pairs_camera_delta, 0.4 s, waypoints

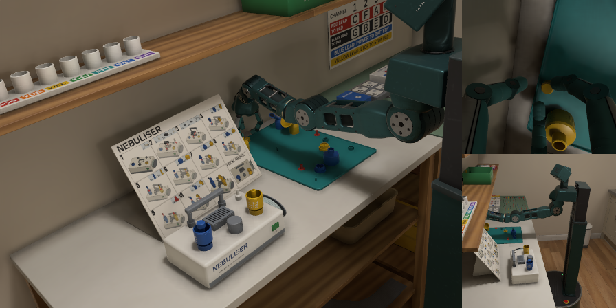R 54 -88 1832, 3 76 65, 42 58 -70, 36, tips 0 -26 152, 23 13 152, -23 13 152. Base. Camera 827, -13 -88 -47

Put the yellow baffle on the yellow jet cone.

position x=+0 y=+4 z=+2 rotation rx=+0.2 ry=-0.6 rz=-0.2 grip=-1 index index_x=+0 index_y=+0 index_z=+0 middle middle_x=+1 middle_y=+0 middle_z=+0 | base forward=+0 left=+0 turn_left=+0.0
